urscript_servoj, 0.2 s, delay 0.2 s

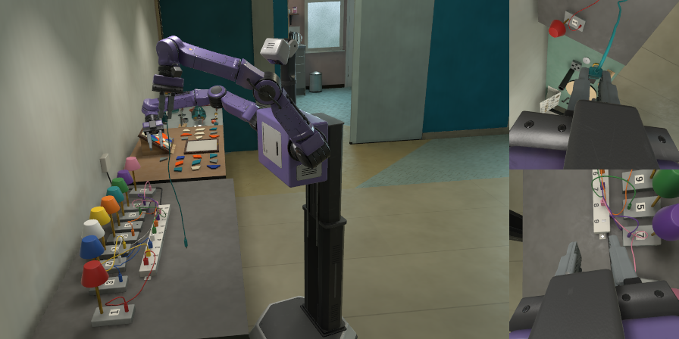R joints 130 61 31 58 12 -109 -63, 531 -470 1116, 6 64 -77, 99 -15 -5, 41. L joints 152 -2 27 44 15 -125 -34, 567 167 1413, 23 23 -95, -97 10 -22, 16. Torso joints 815. Base. Camera 784 1607 1757, -31 -88 -36, -93 35 -4
servoj([2.2763, 1.0660, 0.5349, 1.0140, 0.2090, -1.9024, -1.1004]) # right
rq_move(145) # right
servoj([2.6512, -0.0315, 0.4687, 0.7740, 0.2585, -2.1822, -0.5889]) # left
rq_move(212) # left
set_torso([0.815])
set_base([0.000, 0.000, 0.0000])

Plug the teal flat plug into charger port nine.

servoj([2.2851, 1.0736, 0.5319, 1.0229, 0.2024, -1.9012, -1.0996]) # right
servoj([2.6546, -0.0313, 0.4690, 0.7797, 0.2569, -2.1781, -0.5890]) # left
rq_move(255) # left
set_base([0.000, 0.000, -0.2302])
